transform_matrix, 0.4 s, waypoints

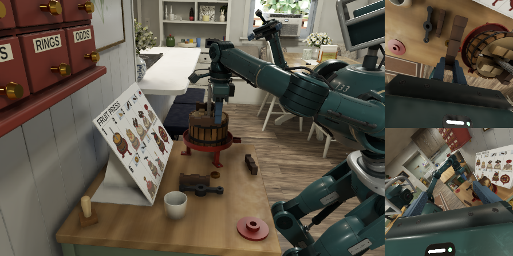R 325 -322 446, 30 95 -7, 86 -30 -41, 110. L 503 103 216, 1 1 -100, 8 -100 -1, 19. Base. Camera 520 965 550, 7 -92 -40, -100 -8 2
right matrix: 0.410 0.861 0.302 0.325 -0.063 -0.304 0.951 -0.322 0.910 -0.409 -0.070 0.446; gripper: 0.110
left matrix: 0.997 0.077 0.007 0.503 0.076 -0.997 0.007 0.103 0.007 -0.006 -1.000 0.216; gripper: 0.019
base: 0.000 0.000 0.000

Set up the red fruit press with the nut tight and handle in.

right matrix: 0.410 0.860 0.303 0.325 -0.063 -0.304 0.951 -0.323 0.910 -0.409 -0.070 0.446
left matrix: 1.000 0.007 0.000 0.492 0.007 -1.000 0.002 0.024 0.001 -0.002 -1.000 0.243; gripper: 0.000
